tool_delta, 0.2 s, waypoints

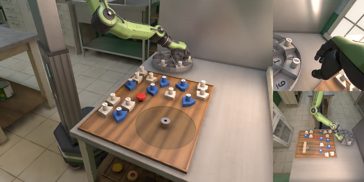R 248 459 1009, 27 96 8, 96 -28 6, 28, tips 15 25 125, 24 68 125, 6 68 125, -10 40 66. Base. Camera 568, 0 56 83, 100 1 0

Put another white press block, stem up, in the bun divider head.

R419440481509515484500t500500500i500500500m500499500r500500500 B500500501
